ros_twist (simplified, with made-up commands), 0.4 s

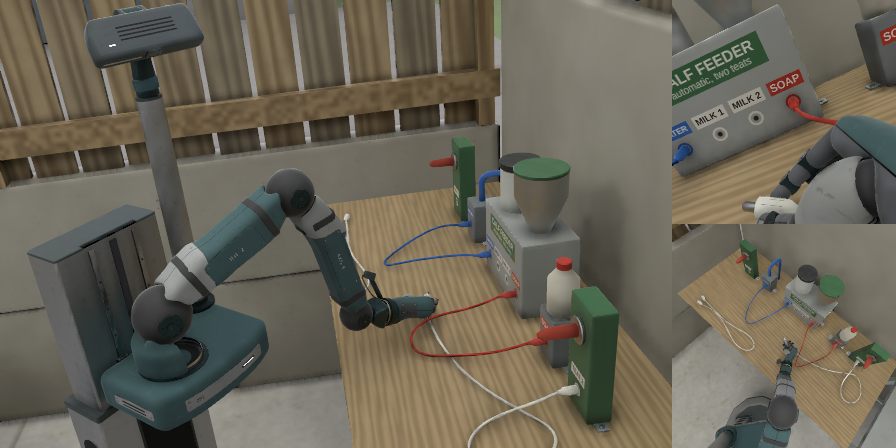R 281 605 862, -25 88 -41, 96 28 0, 3, tips 15 35 124, 16 60 125, 7 45 63. Base. Camera 1046 -671 1780, -57 71 -42, 81 58 -11

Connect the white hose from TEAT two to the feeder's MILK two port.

twist: {linear: {x: 0.001, y: 0.000, z: 0.073}, angular: {x: 0.00, y: 0.00, z: 0.00}}
gripper: {position: 0.000}
thumb: {thumb_x: 0.000, thumb_y: 0.000, thumb_z: 0.000}
index: {index_x: 0.000, index_y: 0.000, index_z: 0.000}
middle: {middle_x: 0.000, middle_y: 0.000, middle_z: 0.000}
cmd_vel: {linear: {x: 0.000, y: 0.000}, angular: {z: 0.000}}
